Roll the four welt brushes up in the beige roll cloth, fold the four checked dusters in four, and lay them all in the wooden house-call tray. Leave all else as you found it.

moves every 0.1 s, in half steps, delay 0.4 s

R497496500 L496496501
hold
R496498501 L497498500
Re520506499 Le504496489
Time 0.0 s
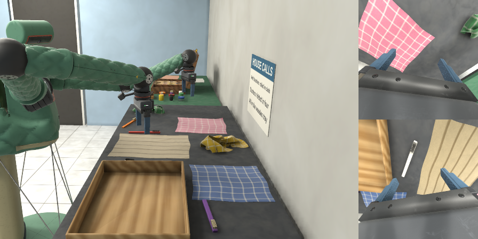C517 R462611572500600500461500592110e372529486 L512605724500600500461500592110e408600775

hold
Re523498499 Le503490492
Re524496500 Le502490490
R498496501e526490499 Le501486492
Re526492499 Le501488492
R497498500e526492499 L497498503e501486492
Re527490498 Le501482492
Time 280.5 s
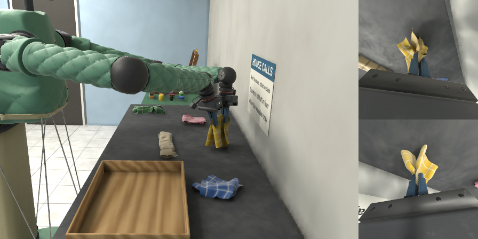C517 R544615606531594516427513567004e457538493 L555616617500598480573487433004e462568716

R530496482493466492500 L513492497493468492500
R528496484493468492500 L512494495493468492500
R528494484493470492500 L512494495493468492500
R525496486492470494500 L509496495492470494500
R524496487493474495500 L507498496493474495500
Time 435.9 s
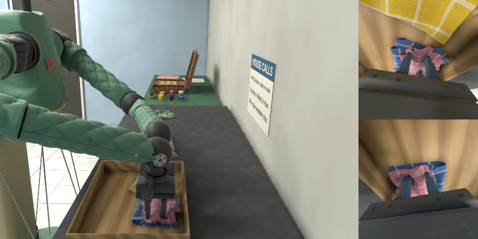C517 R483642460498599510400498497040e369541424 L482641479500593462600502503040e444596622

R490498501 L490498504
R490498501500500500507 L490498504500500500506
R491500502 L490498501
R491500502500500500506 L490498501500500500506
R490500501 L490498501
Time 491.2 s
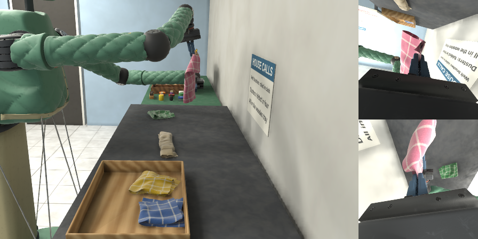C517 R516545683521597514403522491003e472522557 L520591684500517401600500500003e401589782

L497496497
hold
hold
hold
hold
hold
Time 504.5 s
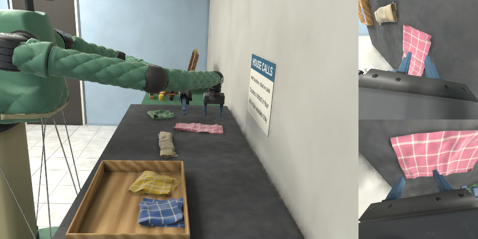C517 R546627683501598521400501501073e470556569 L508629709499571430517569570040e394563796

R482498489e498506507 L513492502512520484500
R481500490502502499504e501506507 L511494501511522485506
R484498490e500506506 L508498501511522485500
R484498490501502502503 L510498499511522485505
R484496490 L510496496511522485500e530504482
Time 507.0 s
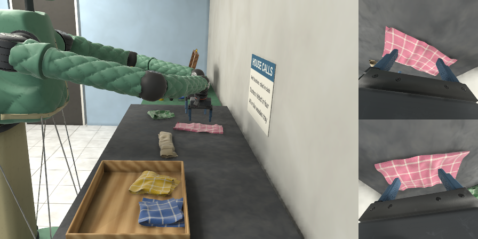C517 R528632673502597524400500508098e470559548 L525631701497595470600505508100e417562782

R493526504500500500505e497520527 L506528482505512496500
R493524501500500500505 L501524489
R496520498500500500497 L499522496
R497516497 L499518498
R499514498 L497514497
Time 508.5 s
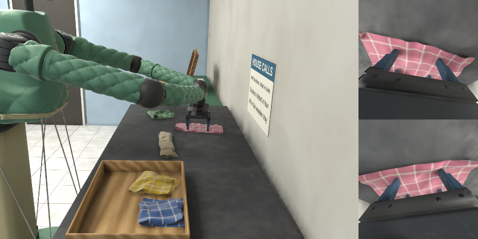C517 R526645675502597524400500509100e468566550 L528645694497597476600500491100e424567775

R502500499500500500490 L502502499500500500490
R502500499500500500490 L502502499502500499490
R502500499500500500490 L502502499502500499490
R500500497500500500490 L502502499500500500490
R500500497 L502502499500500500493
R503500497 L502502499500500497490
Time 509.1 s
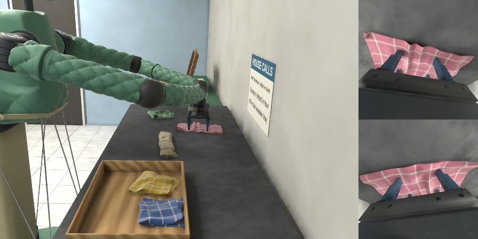C517 R527645675502597524400500509090e468566551 L528645694498597476600500491080e424568774

R502500499500500500490 L502502499500500497490
R502500499500500500490 L502502499500500500490
R500500497500500500490 L502502499
R500500497500500500490 L502502499502500499490
R500500497500500500490 L502502499
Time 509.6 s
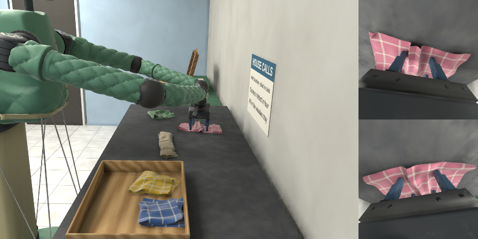C517 R528645675502597524400500509071e468566551 L529645694498597476600500491056e425568774

R502500499500500500490 L502502499499500498490
R502500499500500500490 L502502499499500498490
R500500497500500500490 L502502499500500500493
R500500497500500500490 L502502499
R500500497500500500490 L502502499502500499490
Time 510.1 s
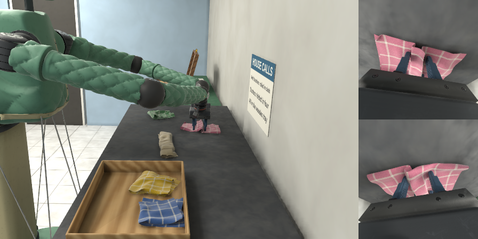C517 R529645675502597524400500509050e468566552 L530645694498597476600500491031e425568773

R500500500500500500490 L502502499502500499490
R500500500500500500490 L502502499500500500492
R502500499500500500490 L502502499
R500500497500500500490 L502502499499500498493
R500500497500500500493 L503502497500500497493
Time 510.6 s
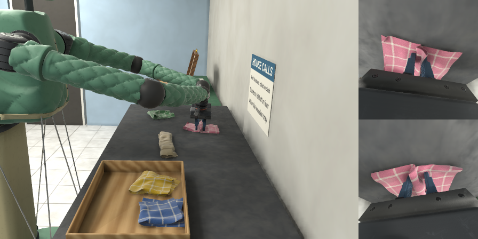C517 R530645675502597524400500510021e468566552 L531645694498597476600500491016e426568773

R500500497500500500494 L502502499502500499494
R500500497500500500495
R499500498500500500495
R497500497500500500495
R497500497500500500495
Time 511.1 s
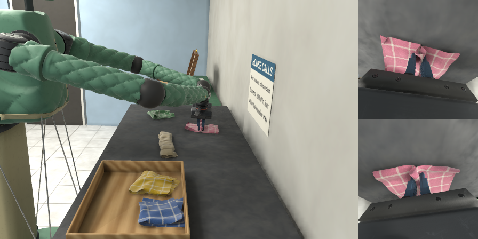C517 R531645675502597524400500510010e468566553 L532645694498597476600500490013e426568772

R497500497500500500495
R497500497500500500495
hold
hold
R497488497 L499490498
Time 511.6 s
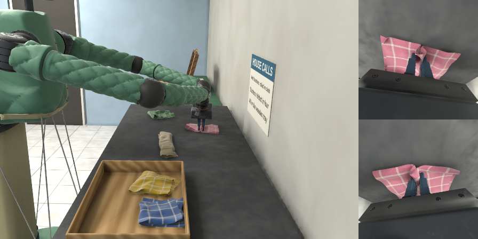C517 R531645675502597524400500509005e468566553 L532645694498597476600500490013e426568772

R497474497e502490511 L499476498
R497458497 L499460498
R496448495 L497448500
R496442495 L496442501e512482495
R496444495 L497442500e512480495
R498442494500500497500 L497442497
R496440490 L496440493500498497500
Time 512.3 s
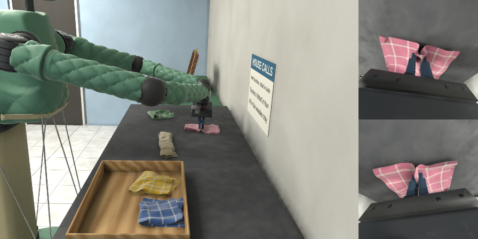C517 R531640675502597524400500510005e469562551 L532640694498597476600500490012e426566773

R494436484500500494500e506470495 L492438488499498493500
R492434478498498491500 L490434482498498491500
R489434472498498489500 L489432475499498490500
R488440468499498487500 L488438471501498489500
R490446464501498489500 L487446466499498487500
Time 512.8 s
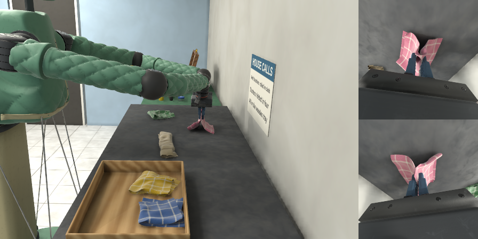C517 R530626674504597524400501510005e470554547 L532626693500597476600498491012e425560776

R488456462499496490500 L485456465499498487500
R487468458499496490500 L487468461499498487500e510492494
R486474451499498487500e496484459 L486474454501498489500e514498488
R484480439501498486500e491486447 L484476442501498489500e520502483
R484478429499498487500 L482480434501496489500
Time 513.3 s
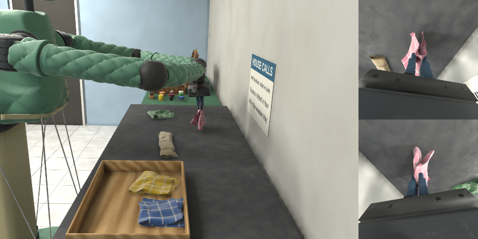C517 R528611667513596523401512508005e470545536 L529611686510596475599488493012e424556778

R481480421501498489500 L478480423501496486500
R481482414502498487500 L478480416501498486500
R477484403502498487500e471498411 L478482408501498486500
R477484401501496486500e468494414 L478484405502498487500
R478484392501496486500e460494405 L476486396501498486500
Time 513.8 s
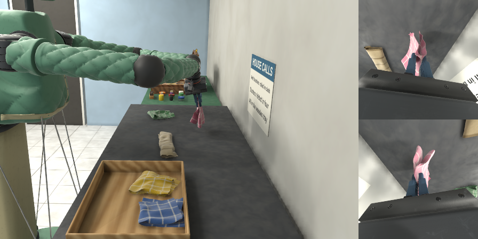C517 R525605653524594523403523506005e467540519 L526606672521595476597478495012e427555776

R476486391501498486500 L475486395502498485500
R476486391501498486500 L475486395502496485500
R475488389501498486500 L476488393501496486500e554508432
R477490388502498487500 L475492392502496487500e556510425
R478490389502496487500 L476490393504498486500
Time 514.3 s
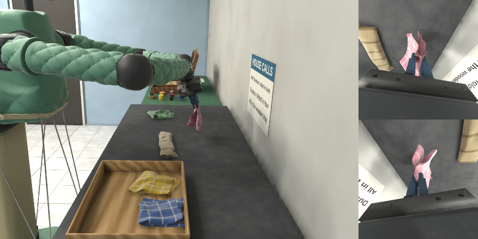C517 R520602628534590526406535504005e457538492 L520602647533592477594465496012e437557765

R476492393501496486500e430502413 L476494399502498487500
R478494395501498486500e428500420 L477494401501498486500
R477494401499498487500 L475496405501496486500
R477496401499498487500 L475498405501496486500
R475500398501498486500 L474502403501496486500
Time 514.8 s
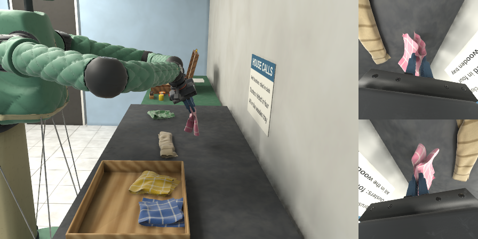C517 R514599600545585528411546502005e439538466 L514600619544587479589454498012e450559747

R475500395501496486500 L475498398502496485500
R474500390501496486500 L472498395502496485500e540514391
R472500389501496486500e394500433 L471500393502496485500e538510388
R474502390501496486500e395496440 L472502395501496486500e530510389
R474498390501496486500e390496444 L473500396501496486500
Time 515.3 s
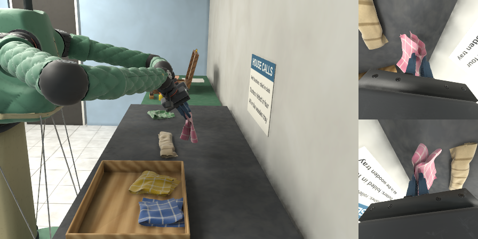C517 R508599574554579530417556501004e416539445 L509600593555581481583444500012e460562725

R473502396501498486500e396500453 L474502400501496486500
R476502399501498486500e403496462 L475504405502496487500
R480504406501498489500 L478504411502498487500
R483504414501498489500 L482504418501498489500
R486502420499498490500 L485502425499498490500
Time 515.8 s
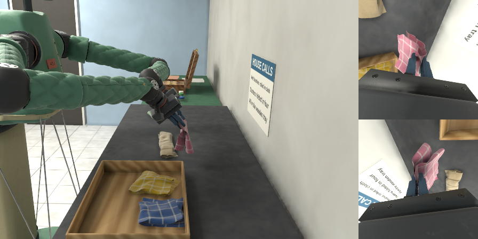C517 R502600545562571533425566499004e387538430 L502600565566574484575434501012e467564697

R488504428501498492500 L486504432501498492500
R490506440501500492500 L490506443501500492500e495504427
R491508444501500492500 L494510447501500492500e495502436
R494508444499500493500 L494510450499500493500e493504437
R494512447500500494500 L493512453500500494500
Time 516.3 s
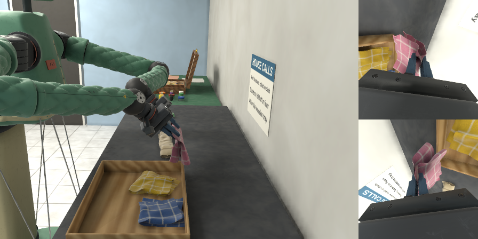C517 R498601523568564534432573498004e366537423 L497602542573567486568427502012e469566674

R495512454500500494500 L496512459500500494500
R494512460500500494500 L495512464500498494500
R496510471 L497510476
R497508479 L498506483500500497500
R496502490499500498500
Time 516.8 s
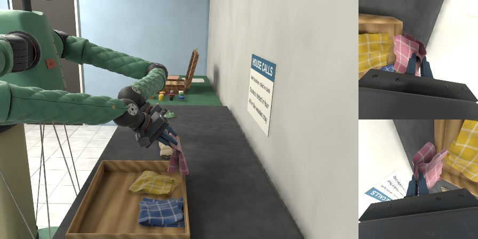C517 R496604508572560535436577498004e355536421 L496605527577563486563423501012e467567660

R497498497 L498498501
hold
hold
R497498500 L498498504
hold
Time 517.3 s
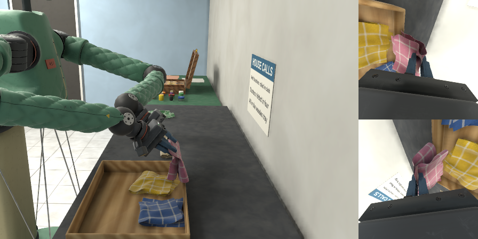C517 R496607502573558535438579498004e352536421 L496607522578561486561421501012e466568655

hold
hold
hold
hold
hold
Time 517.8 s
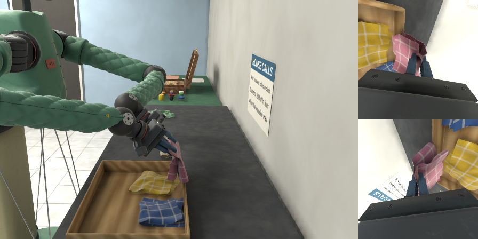C517 R496607502573558535438579498004e352536421 L496607522578561486561421501012e466568655

R503508500499500496500 L501508504500498497500
R506520500501500492500 L504520505499498493500
R506532500502500490500 L507534505499500490500
R500542500501500492500 L504540505501500489500
R490550501499500493500 L493548504501500492500e491522487
R473554502500500494500 L474552504500500494500e488526484
R444556503 L446556505502500499500e484538482
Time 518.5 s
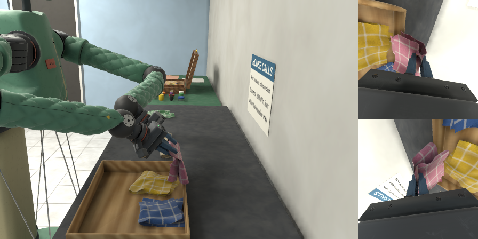C517 R497610502576556535441581498004e354537421 L496610522580558486559419502012e466570655

R420558503498500501500 L420556503500500503500e480546480
R421546500498500504500 L422548502500500506500e480544480
R432536501501500507500 L436536503500498506500e483536483
R446530502499500508500 L447530503501500507500e486530483
R454526502499500508500 L453524504499500508500e488524486
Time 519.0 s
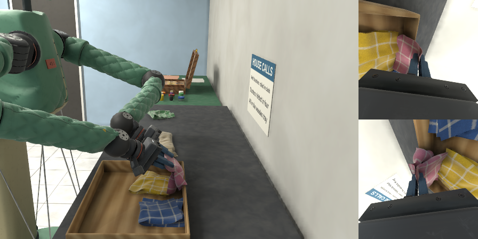C517 R490624502578552535445583499004e350539421 L490624522583554486555417501005e463577653

R454520502499500508500 L454520502499500508500e487526488
R453518501499500508500 L453518501499500508500e485526486
R457514500498500507500 L459514501501500507500
R467510502500500506500 L467510502501500507500
R480506501 L480506501
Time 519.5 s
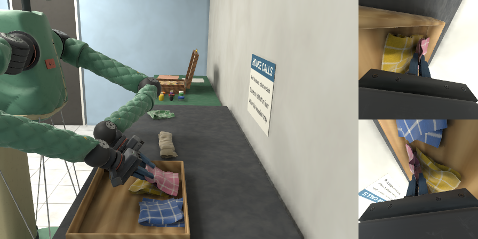C517 R475633503575557535440580498004e344538420 L475633522579559486560420502005e460584651

hold
hold
hold
hold
R497496503
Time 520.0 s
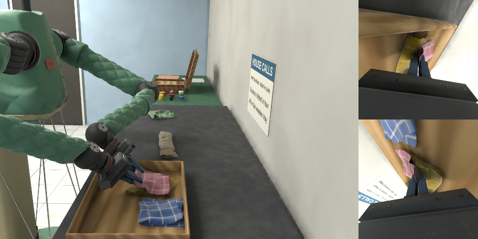C517 R467636502572561535436577498004e341536420 L467637522576563486564423501005e458588651

R497496505 L497496505
R498496507 L498496507
hold
R497496503
L497496503
hold
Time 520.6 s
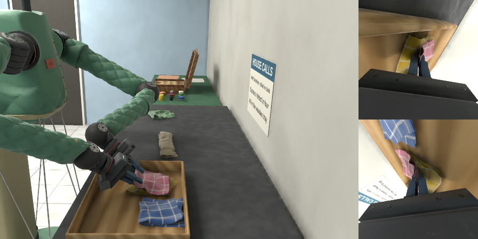C517 R467636503572561535436577498004e341536420 L467637522576563486564423501005e458588651

R497496503500500500514 L497496503500498500504
R497496503500500500504 L497496503
R494496502500500500510 L494496502500500500510
R493494501 L493494501
R491494502500500500509 L493494501500500500507
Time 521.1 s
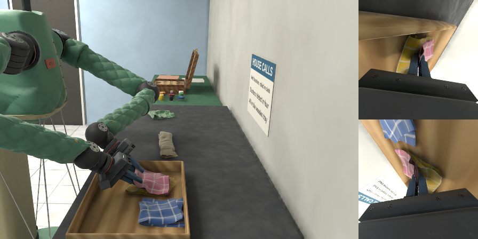C517 R467636503572561535436577498004e341536420 L467637523576564487564423502005e458588651

L493494501
R491494502 L491494502
R483486502 L483486502
R474480501 L474480501
R470476502 L470476502
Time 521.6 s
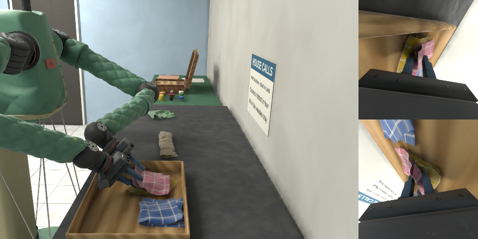C517 R466636503572561535436577498022e340536420 L466636523576564487564424502022e458588651

R470476502 L470476502
R470474502 L472474501
R472472501 L472472501
R472472501 L472472501e501490483
R473472502498500501504 L474472504500500500504
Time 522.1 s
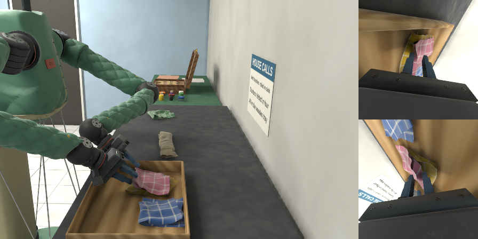C517 R460631503572561535436577498022e334532420 L460632523576564487564424502022e458588649

R487468509499502508500 L487468509498500507500
R499462514498502515509 L499462517498502515509
R506460519499500520500 L506458522499502520500
R506460522499500520504 L507460523499500520504
R504460520499500520500 L504460520497500518500
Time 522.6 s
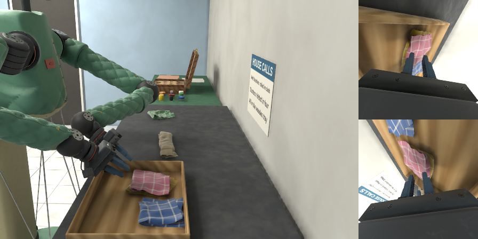C517 R454624503570562534434575498026e327527420 L454625523575565486566425502026e458586648

R500464516499500517500 L502464517499500517500
R499474511 L499474511
R497490505500500503500 L498488504500500503500
L498496501
hold
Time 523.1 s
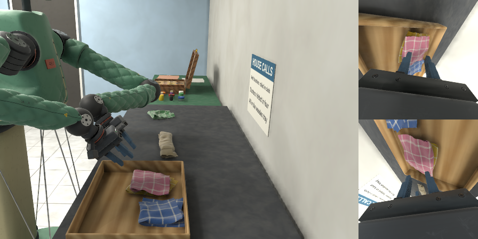C517 R456615507559574533422563498035e330524420 L456616528562577485578437502035e460586655

hold
hold
R498498504
L500498503
hold
hold
